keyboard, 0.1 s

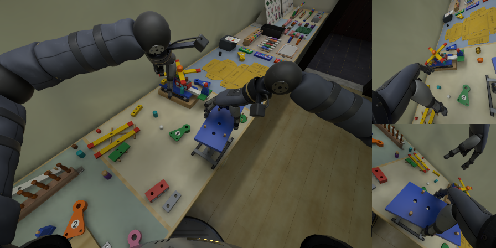R 121 398 334, 0 100 -1, -85 1 52, 91, tips 15 -6 124, 23 99 125, 7 100 125, -10 43 56, -22 42 51. L -52 320 433, 0 100 0, 0 0 -100, 96, tips 15 12 123, 23 -106 124, 6 -106 125, -10 -40 66, -21 -39 59. Base. Head 0 52. Camera 621, 0 78 62, 100 0 0

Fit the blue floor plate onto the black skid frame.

R> f1 x15 L> d1 r1 s1 B 0 0 -3.1
